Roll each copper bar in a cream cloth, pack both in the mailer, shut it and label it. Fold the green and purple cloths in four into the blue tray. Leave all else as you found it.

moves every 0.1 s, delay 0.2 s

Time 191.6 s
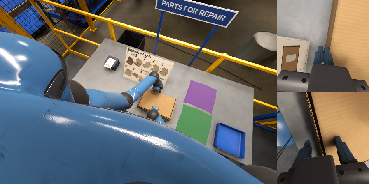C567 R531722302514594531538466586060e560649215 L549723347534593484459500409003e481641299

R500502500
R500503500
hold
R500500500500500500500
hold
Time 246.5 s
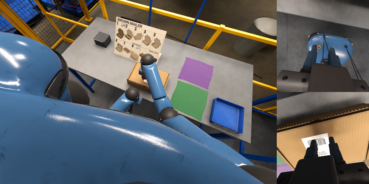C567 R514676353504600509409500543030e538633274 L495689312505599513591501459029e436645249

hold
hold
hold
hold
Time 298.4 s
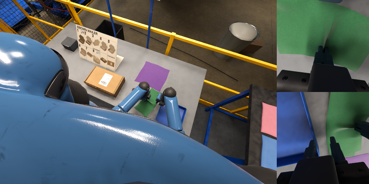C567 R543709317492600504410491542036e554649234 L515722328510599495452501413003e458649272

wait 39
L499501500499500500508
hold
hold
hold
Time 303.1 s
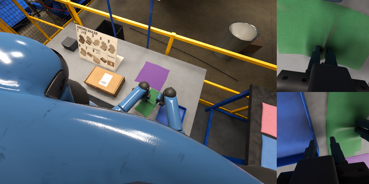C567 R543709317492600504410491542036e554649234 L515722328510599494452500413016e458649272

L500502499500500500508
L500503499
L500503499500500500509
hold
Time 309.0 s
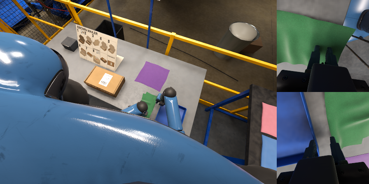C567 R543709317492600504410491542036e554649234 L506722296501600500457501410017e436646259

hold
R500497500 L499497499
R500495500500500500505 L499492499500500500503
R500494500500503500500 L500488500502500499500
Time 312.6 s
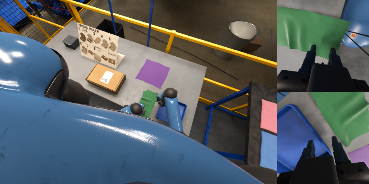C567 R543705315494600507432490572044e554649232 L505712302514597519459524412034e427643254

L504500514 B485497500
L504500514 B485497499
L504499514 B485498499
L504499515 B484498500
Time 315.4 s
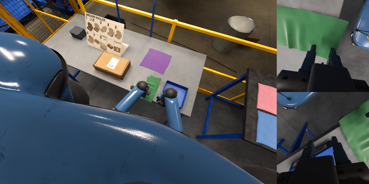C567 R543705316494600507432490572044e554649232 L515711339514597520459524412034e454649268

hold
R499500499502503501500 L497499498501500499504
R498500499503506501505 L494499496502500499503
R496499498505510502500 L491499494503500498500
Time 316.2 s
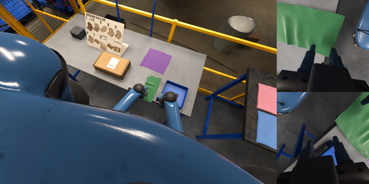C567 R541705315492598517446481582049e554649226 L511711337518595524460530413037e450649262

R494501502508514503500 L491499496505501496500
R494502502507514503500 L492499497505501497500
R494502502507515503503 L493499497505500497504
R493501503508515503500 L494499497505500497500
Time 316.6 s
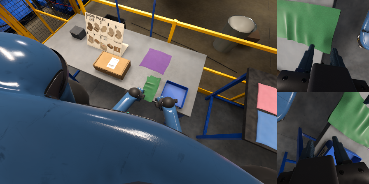C567 R538705315493595531467469589047e555649219 L506711334523592531461538416042e444647254

R493502503508515503504 L495499497505500497500
R493502504508515503500 L495499498505500497500
R493503504508515503500 L496499499505500497504
R493503504508515503500 L497499500505501497500
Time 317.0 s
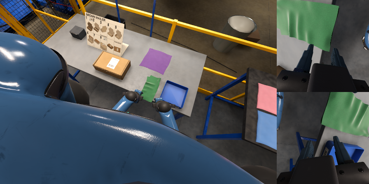C567 R535706317498590543490457590051e557649215 L504710333527588538463546420046e440645249

R493503505508514503500 L497499500505501497500
R493504505508514503500 L498499500505500496500
R493505505507515503503 L499499500505500496504
R493504505507515503500 L499499500505501497500
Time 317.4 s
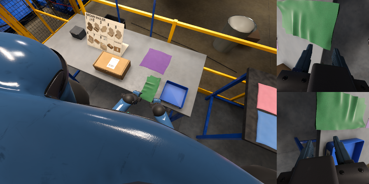C567 R532707319505585553512447584051e559648214 L503710333532584545465554424050e438644244

R493505505507514503500 L500501501505501497500
R492511506506509502500 L501507502504500498500
R492517507504504500500 L502514502503500498500
R493522508502501499500 L503520504
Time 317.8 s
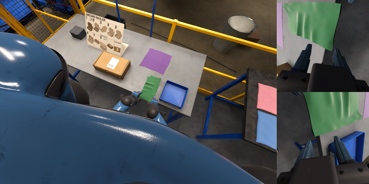C567 R529710321513579560531439573054e559649216 L503710334536578550467561428054e436642242

R493524508501500499500 L503524504501500499500
R495519506501500500500 L502520503
R496512504 L501513502501500500500
hold
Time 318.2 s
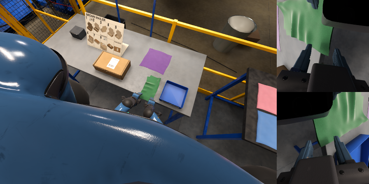C567 R526720325516576563532436570054e556649222 L504720335538576552468564430054e438644244

R499501500 L500501499
hold
hold
R501504505500500500505 L500505505500500500505
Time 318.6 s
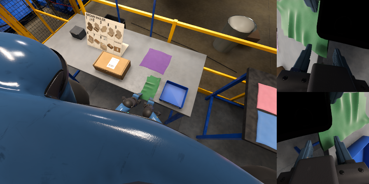C567 R525722325515576563532436570054e555649224 L504722335538576553468564430054e439644246

R501507510500500499506 L501508510500500500506
R503505513 L503506513
R505501513 L505501513500500500504
R505498511 L504498511
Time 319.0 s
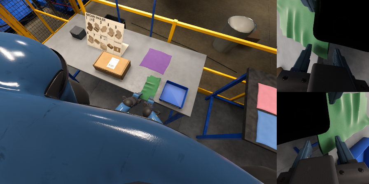C567 R525724328516576563531436570060e553649227 L504724338538576553468564431054e441645247

R503496507501500500494 L503496507500500500493
R501492503 L501493502
R500489500500500500482 L500490500500500500489
R500491498 L499490498
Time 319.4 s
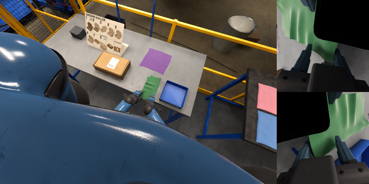C567 R527723332516576563531435569060e552649229 L506723342538576553468564430053e443646250

R499494497500500500471 L499493497500500500488
R498496496 L499496497
R498496498501500500489 L499497497500500500490
R498500496 L498500496
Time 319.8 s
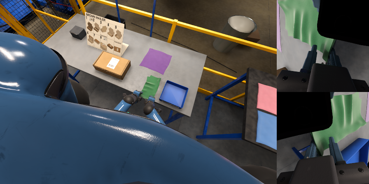C567 R527720331516576563531435570030e553649228 L505720341538576553468564430030e442646248

R498502495500500500490 L498502495500500500490
R498504495 L498504495
R498505496500500500495 L498505496500500500490
R499504497500500500495 L498504497
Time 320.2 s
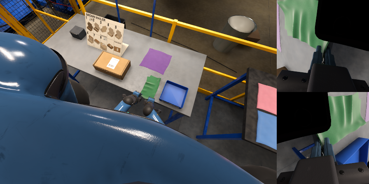C567 R526720330516576563532435569010e553649227 L505720339538576553468564430010e441645247

R499503497 L498504497
hold
hold
hold
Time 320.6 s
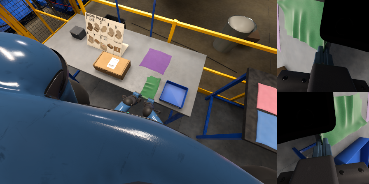C567 R525721329516575564532435569003e554649227 L504721339538575553468565431003e441645247

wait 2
R501496500 L499497499
R501489501 L500490500
R502479503 L502479503
R503471505499500500500 L502471505
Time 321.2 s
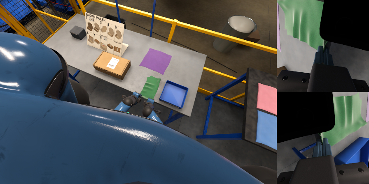C567 R525720329516575564532435569003e554649226 L504720338538576553468565431003e440645246

R503469506499500501500 L503469507499500501500
R503470508499500501500 L504470508
R504470510 L504470509
R505469511499500500500 L505470510499500500500
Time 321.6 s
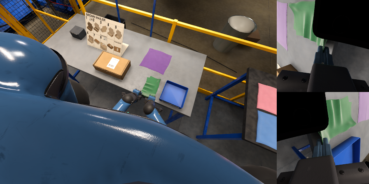C567 R526709331515576563532436570003e555649224 L505709340537577552467563430003e440644245

R505470511 L505470511
R505471511499500500500 L505470512499500500500
R505471512 L506471512499500501500
R505471512499501501500 L506471512499500501500
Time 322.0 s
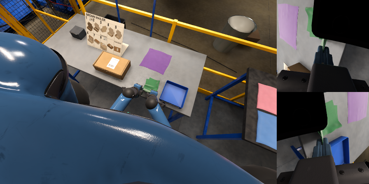C567 R528695335515577562532437571003e554649226 L507695344537577551467563429003e442645247

R505471511498501501500 L505471511
R505470511 L505470511499499500500
R505470509499500500500 L504469509498500501500
R505468508499500500500 L504469507498500501500
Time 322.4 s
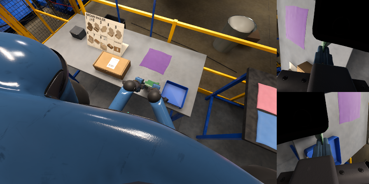C567 R531682340514579560533439572003e552649231 L509682350536578550467561428003e446647253

R505466506499500500500 L505467506
R505465505499500501500 L506465506499500501500
R507466504498500501500 L507466504
R508469503 L508468503499500500500
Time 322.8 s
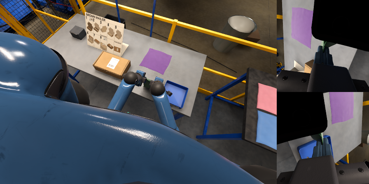C567 R533668343514579559533440573003e550648238 L511668353536580549467560427003e451649260

R508473501499500500500 L508473501498500500500
R509478498499500500500 L509479498
R513483494 L514483493
R519486490 L519486489
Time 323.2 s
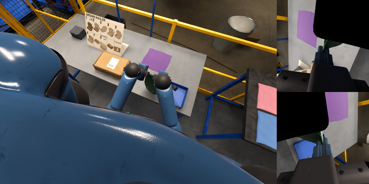C567 R536654345513581557534442574003e548647245 L514654354535581547466558426003e457649270

R526488485 L526487486
R530490483 L531489484
R532492483 L532492482
R532495483 L532495483
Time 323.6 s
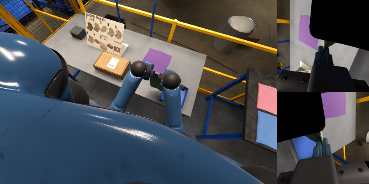C567 R545647340513581557534442574003e551647244 L523648350535581547466558426003e461649275

R530497484 L530498484
R528499485 L528499485
R528500485 L527500485
R528501485 L528501485
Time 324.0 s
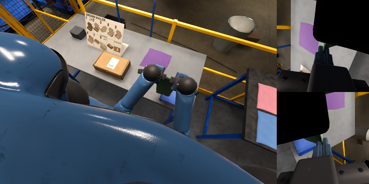C567 R558645333513581557534442574003e554648238 L537645343535581547466558426003e467648278

R528502485 L528501485
R528503485 L528502485
R525503487 L525503486
R521504488 L522504488
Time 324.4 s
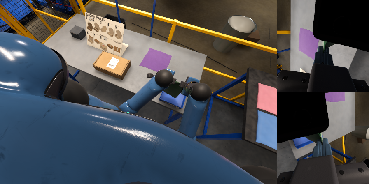C567 R571646326513581557534442574003e555649232 L549646336535581547466558426003e473647279

R515503491 L516503492
R510502495 L509502495
R505501498 L504501497
hold
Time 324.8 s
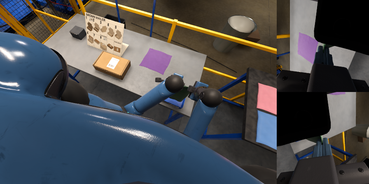C567 R580647321513581557534442574003e555649228 L559647331535581547466558426003e478646279

hold
hold
hold
hold
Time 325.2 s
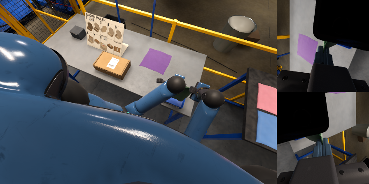C567 R582647321513581557534442574003e555649227 L560648330535581547466558426003e479646278

hold
hold
hold
L500500500
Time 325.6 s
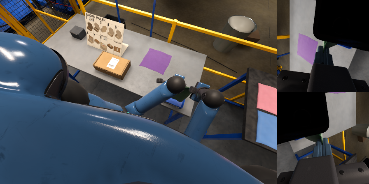C567 R582647321513581557534442574003e555649227 L560648330535581547466558426003e479646279

hold
hold
hold
hold
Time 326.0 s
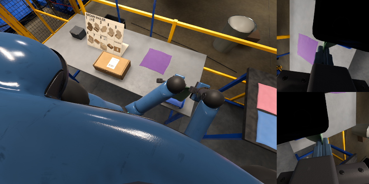C567 R582647321513581557534442574003e555649227 L560648330535581547466558426003e479646279

hold
hold
hold
hold
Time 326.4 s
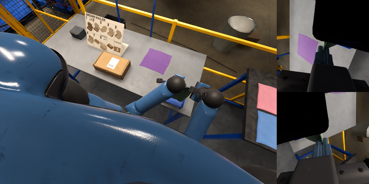C567 R582647321513581557534442574003e555649227 L560648330535581547466558426003e479646279

R499503499500500501500 L499503499500500501500
R498508499 L498507499
R497513498500500501500 L497511499500500501500
R496516498501500501500 L496514499500500501500
R496517499501500502500 L496516499501500502500
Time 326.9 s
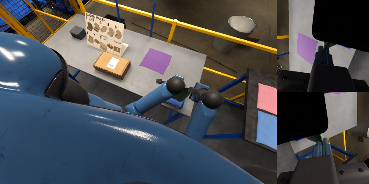C567 R581650320512581557534443574003e555649226 L560650330534582547466557426003e478646278

R497517499 L497517500
R499518500 L499518501
R500518502 L500517502
R501517503 L501516503
